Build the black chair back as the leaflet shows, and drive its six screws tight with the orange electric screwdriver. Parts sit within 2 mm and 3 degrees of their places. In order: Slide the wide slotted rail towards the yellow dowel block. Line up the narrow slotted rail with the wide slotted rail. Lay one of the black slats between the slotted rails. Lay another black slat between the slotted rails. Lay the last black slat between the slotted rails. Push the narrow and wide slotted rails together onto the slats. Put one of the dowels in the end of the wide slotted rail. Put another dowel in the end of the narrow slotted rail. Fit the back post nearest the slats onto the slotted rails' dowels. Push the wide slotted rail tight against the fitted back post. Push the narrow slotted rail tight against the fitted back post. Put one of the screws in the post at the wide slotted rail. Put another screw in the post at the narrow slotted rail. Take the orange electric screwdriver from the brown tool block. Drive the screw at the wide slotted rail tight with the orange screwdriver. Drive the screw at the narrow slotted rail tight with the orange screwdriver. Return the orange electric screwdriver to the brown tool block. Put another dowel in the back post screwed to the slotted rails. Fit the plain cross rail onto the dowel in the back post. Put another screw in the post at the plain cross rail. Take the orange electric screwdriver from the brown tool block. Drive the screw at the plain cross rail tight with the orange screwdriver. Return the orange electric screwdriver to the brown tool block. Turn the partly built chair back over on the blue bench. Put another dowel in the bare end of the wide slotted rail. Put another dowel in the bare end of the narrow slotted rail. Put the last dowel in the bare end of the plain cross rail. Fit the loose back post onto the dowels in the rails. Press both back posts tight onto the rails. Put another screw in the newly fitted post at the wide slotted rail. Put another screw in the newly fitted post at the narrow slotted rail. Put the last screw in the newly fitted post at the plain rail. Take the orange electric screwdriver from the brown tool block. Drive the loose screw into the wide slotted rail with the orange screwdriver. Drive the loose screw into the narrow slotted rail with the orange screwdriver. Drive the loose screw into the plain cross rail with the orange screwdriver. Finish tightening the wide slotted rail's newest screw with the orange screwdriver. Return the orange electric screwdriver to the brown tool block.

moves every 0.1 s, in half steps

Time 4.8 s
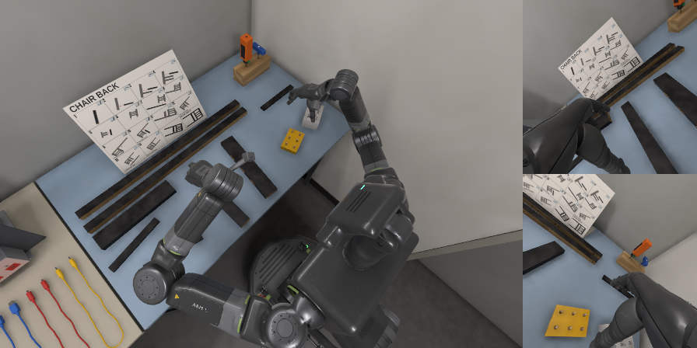C565 R554685408501600500429501570096t515488623i521606624m504606625r487607622l472604602e620697385 L475681330500600499572499430096t515512623i523394624m505394625r488449604l476436606e451674259

Lr502524453l504539454
hold
Lr500500493l500499484
Lr500500498l501500495
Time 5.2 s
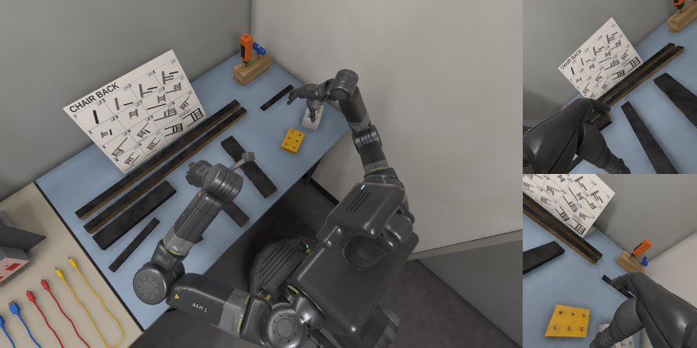C565 R554685408501600500429501570096t515488623i521606624m504606625r487607622l472604602e620697385 L475681330500600499572499430096t515512623i524395624m506394625r490460568l478461562e451674259

Lr500500498l501501497
Ri501500500r500489501l500498501 Ll501500498
Ri502500500m501500500r500458494l502476507
Rm502500500r502436467l506446496
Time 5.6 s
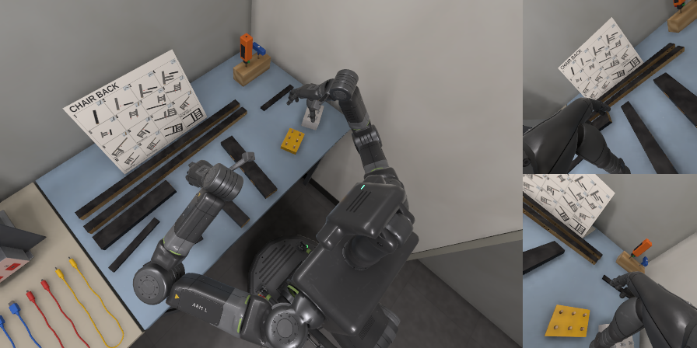C565 R554685408501600500429501570096t515488623i522605624m504606625r487579621l473590608e620697385 L475682330500600499572499430096t515512623i524395624m506394625r490460566l479461560e451674259

Ri502500500m502500500r503448447l507438468
Rr502475456l504461454
Rl502488462
hold
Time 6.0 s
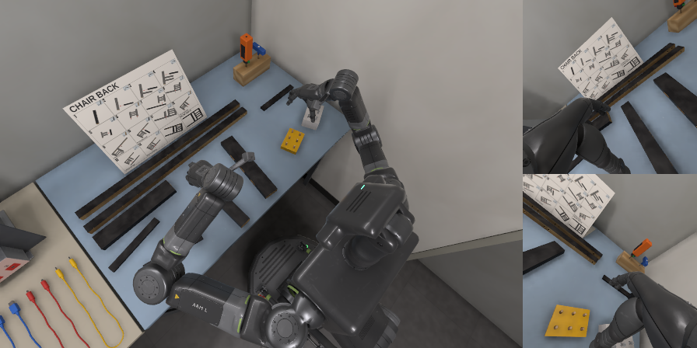C565 R554685408501600500429501570096t515488623i524605624m506606625r490539571l478539563e620697385 L475682330500600499572499430096t515512623i524395624m506394625r490460566l479461560e451674259

Ri500498501r500501495l501500494 Li500502501
R494502491500494500500t500506501i500492501m500494500l500500498e506498500 L499502498501504502500t500494501i500509501m500506500
R484508483500486500500t500511501m500489500l500500499e515492500 L499506498501510502500t500489501i500514501m500512500e493498483
R473514474501476502500t500508501m500495500e522488502 L499514498500520500500t500489501i500512500m500512500e490494470
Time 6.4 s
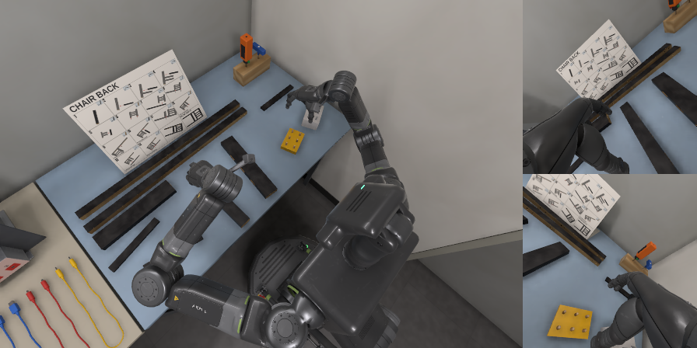C565 R552687406501600500424501565087t515496624i524597626m506599625r490540567l479539560e621696385 L474683330499600500568500427085t515504624i524406626m506402625r490460566l479461560e450674258

R463518467501470502500t500505500i500497500m500495500e522484502 L500520500500530500500t500488500i500504499m500512500e488494459
R458522465500466500500t500506501i500497500m500497500r500500499e519482503 L501524502502534499500t500494500i500504500m500505500e490502459
R457522463500464500500t500515501i499492501m500492500r500500497l500501498e503494501 L503526501502536499500t500495500m500505500
R457524463501464502500t500502500i500499500m500499500r500500499l501500500 L503528501500538500500t500488500i500508500m500506499r500500499l500500499
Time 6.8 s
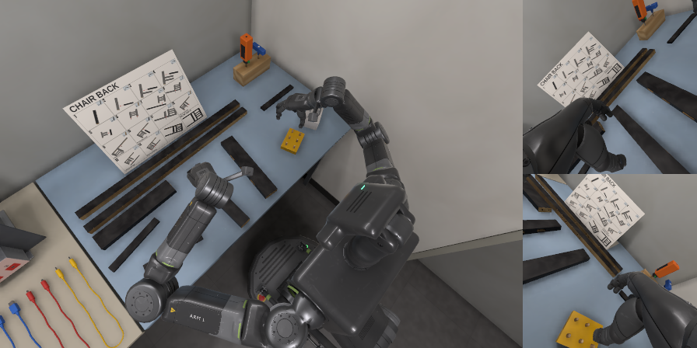C565 R543692400501600500410501544072t515506625i523592626m506593625r490540565l478539559e624693386 L475688331499600499547500412070t515496624i524411625m506411625r490460566l479461560e448674250

R457524463501464502500t500496500i500502500 L501526504500538500500t500499500i500501500m500502500r501500500
R457526463500464500500t500491499r500500501l500500501 L500526504502538499500t500501500r500500501
R457524463500464500500r500500501 L501526504502538499500r500500501
R459524462499464503500 L501528502502538499500
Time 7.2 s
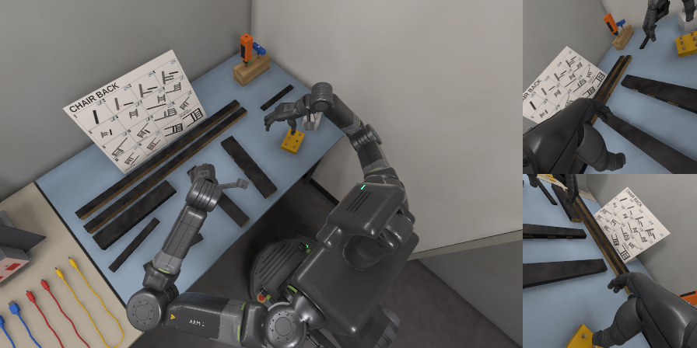C565 R534698392501600501402501519082t515498624i524595626m506595625r490540566l478539559e618697385 L475694332499600500521500402067t515494624i524412625m506412625r490460566l479461559e448679245

R457524463499462503500 L501528502500538500500l500500501
R457524463500464500500 L501528504500538500500
R457522463500464500500 L501526504500538500500
R460524464501464502500 L501526504502538499500
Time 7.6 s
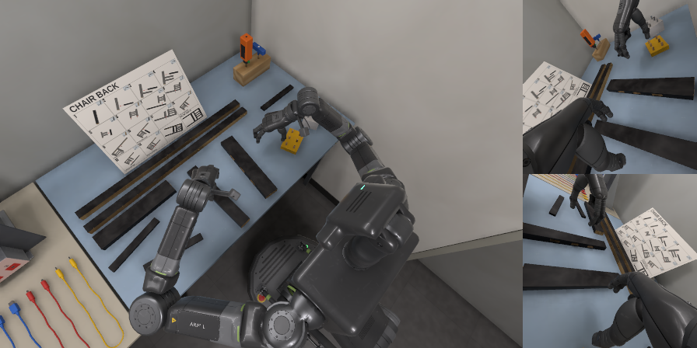C565 R525703385500600500400500492082t515498624i524595626m506595625r490540566l478539559e611701385 L475700333499600500493500400068t515495624i524412625m506412625r490460566l478461560e449683242

R460524464501464502500 L503526503502538499500
R458524465500464500500 L503526503500536500500
R457522463500464500500 L501526504500538500500
R458524465501464502500 L501528504500538500500
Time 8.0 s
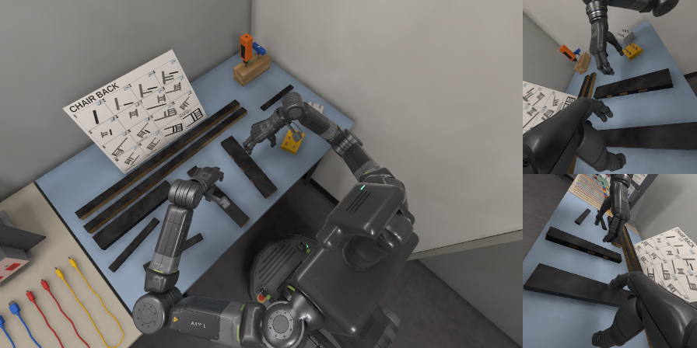C565 R516709378500600500406501466082t515498624i524595626m506595625r490540566l478539559e602703383 L475707334500600500466500406068t515495624i524412625m506412625r490460566l478461560e449686242

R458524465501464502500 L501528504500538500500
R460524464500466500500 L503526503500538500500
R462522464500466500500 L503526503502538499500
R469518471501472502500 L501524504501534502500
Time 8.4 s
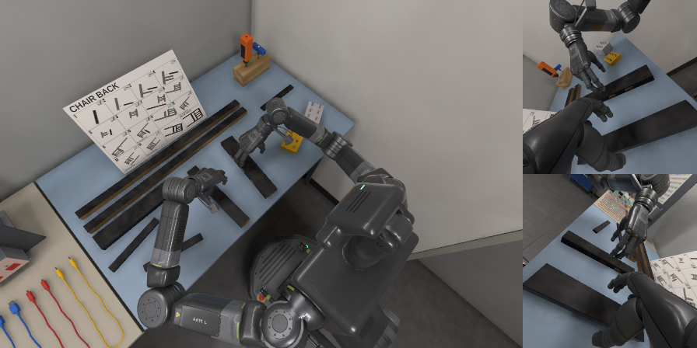C565 R508713372500600500416500446082t515498624i524595626m506595625r490540566l478539559e592705381 L476712335500600500444500417068t515495624i524412625m506412625r490460566l478461560e451689244

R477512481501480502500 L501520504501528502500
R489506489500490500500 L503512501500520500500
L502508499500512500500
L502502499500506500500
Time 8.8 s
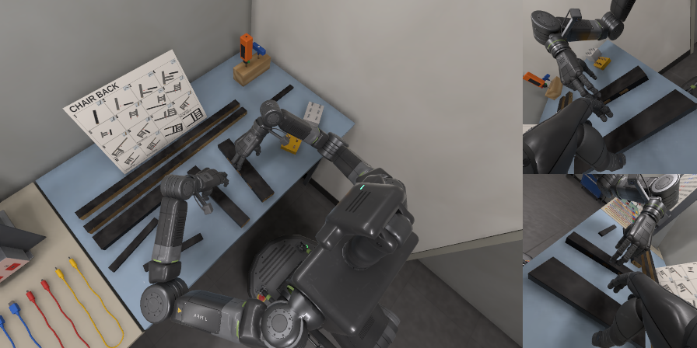C565 R505715369500600501421500438082t515498624i524595626m506595625r490540566l478539559e588705380 L476715336500600500431500427068t515495624i524412625m506412625r490460566l478461560e452691247

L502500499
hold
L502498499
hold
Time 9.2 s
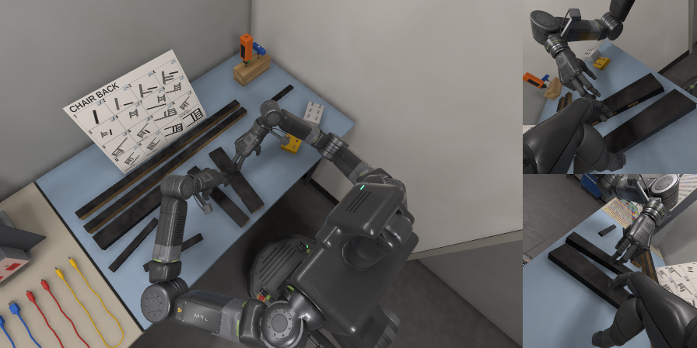C565 R505715369500600501421500438082t515498624i524595626m506595625r490540566l478539559e588705380 L476716336500600500431500428068t515495624i524412625m506412625r490460566l478461560e452691247

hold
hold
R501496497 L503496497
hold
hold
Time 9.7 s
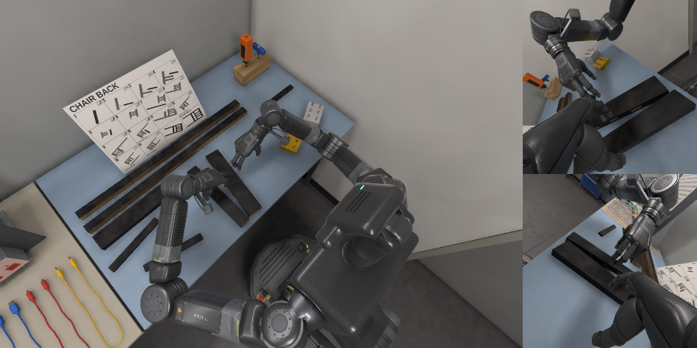C565 R505715369500600501421500438082t515498624i524595626m506595625r490540566l478539559e588705380 L476715336500600500431500428068t515495624i524412625m506412625r490460566l478461560e452691247

hold
R482500481t500503500i500498500m500497500 L489498487
R457504463t500506501i500499500 L477498475
R435506446500502500500t501522501i499491501m500490500r500500498l501500498 L466498462
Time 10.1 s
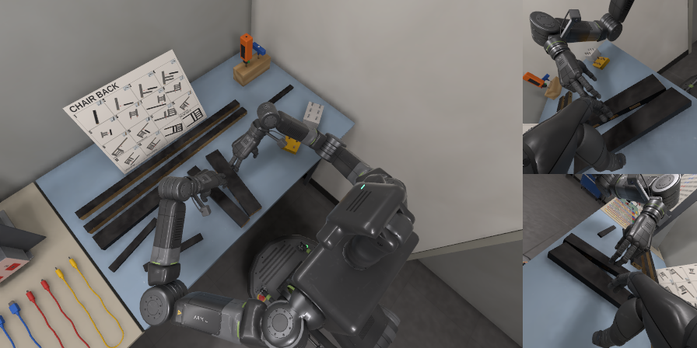C565 R501716366500600500421500438078t515500624i524594626m506593625r490540566l478539559e584705379 L474715334500600500431500428068t515495624i524412625m506412625r490460566l478461560e451691245

R428506438500504500500t500501500i500498500m500499500r501500500l501500500 L461496457
R440506446t500511499i500494500m500494499r500500499l501500499 L466496464e492490464
R460502464501502502500t499490499i501503499m500504500r500500501l500500501 L480498476
R480500482 L491498488
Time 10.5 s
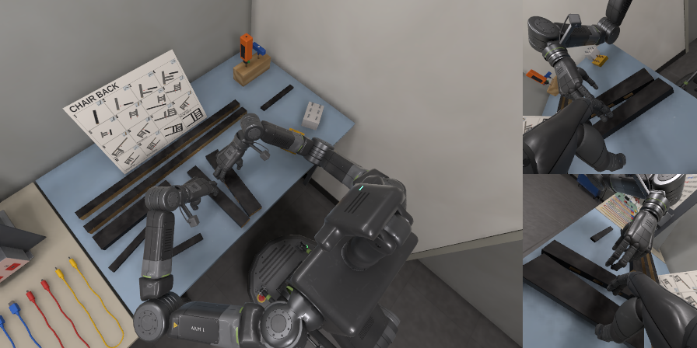C565 R488718356500600501420501440063t515511625i524589626m506588625r490540565l479539559e573705374 L467715326500600501431500428068t515495624i524412625m506412625r490460566l478461560e450689237

hold
Ri500501500
hold
hold
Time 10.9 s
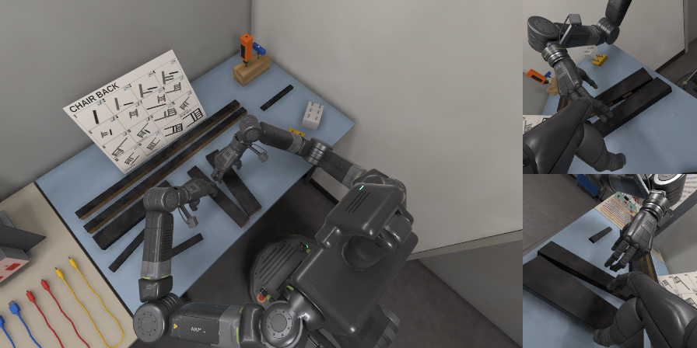C565 R487718355500600501420500440075t514502624i524592626m506592625r490540566l479539559e572705374 L466715326500600500431500428068t515495624i524412625m506412625r490460566l478461560e450689237

hold
R503514501
R503530501t501501500i500498500m500498500
R503536501t501507500i500497500m500496500r500500499
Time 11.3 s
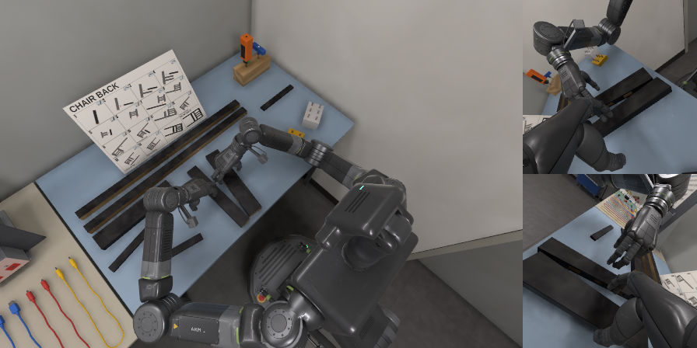C565 R487722355500600501420500440074t515502624i524591626m506592625r490540566l479539559e573707373 L466715326500600500431500428068t515495624i524412625m506412625r490460566l478461560e450689237

R501532502t500501500i500499500m500498500r499500500
R500526500t500509500i500496500m500496499r500500499
R502518499t500497500i500501500m500501500r500500501
Ri500501500
